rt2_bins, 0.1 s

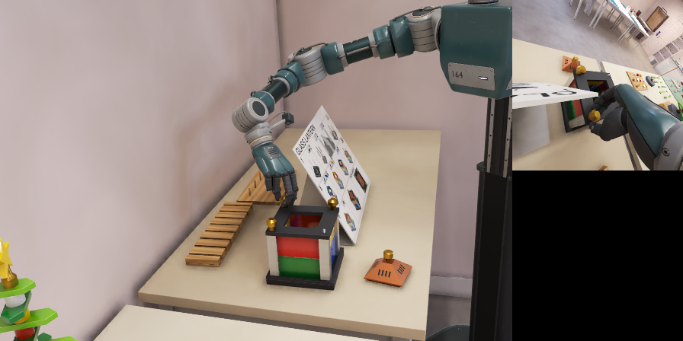R 580 -143 161, 1 0 -100, 1 100 0, 22, tips 13 29 124, 24 67 126, 6 65 125, -10 40 58, -22 40 52. Base. Camera 1222 892 714, -45 -81 -36, -85 51 -9

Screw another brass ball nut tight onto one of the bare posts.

0 128 128 128 128 128 168 174 128 127 128 128 129 128 128 130 128 128 128 129 128 127 129 128 128 128
